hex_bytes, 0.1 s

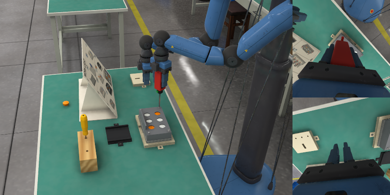R 8 977 1616, 0 100 0, 21 0 -98, 18. L 75 876 1442, 0 100 0, 68 0 -73, 46. Base. Camera 1089, 1 56 83, 100 -1 0

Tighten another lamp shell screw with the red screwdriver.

800800800800800800CFC7FF7FF7B38008017AD9D0800800800
